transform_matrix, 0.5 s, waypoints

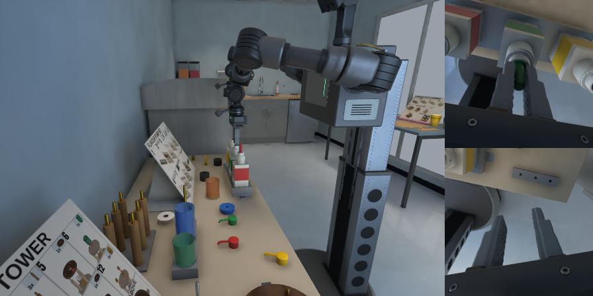R 449 -314 302, 1 0 -100, 50 -86 0, 30. L 451 -62 202, 0 0 -100, 10 -100 0, 11. Base. Camera 552 981 486, -4 -96 -29, -100 4 -1
right matrix: 0.865 0.502 0.006 0.449 0.502 -0.865 0.004 -0.314 0.007 0.000 -1.000 0.302; gripper: 0.030
left matrix: 0.995 0.097 -0.003 0.451 0.097 -0.995 -0.002 -0.062 -0.003 0.002 -1.000 0.202; gripper: 0.011
base: 0.000 0.000 0.000

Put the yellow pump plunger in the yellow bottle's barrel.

left matrix: 0.995 0.098 -0.001 0.451 0.098 -0.995 -0.003 -0.062 -0.002 0.003 -1.000 0.203; gripper: 0.028
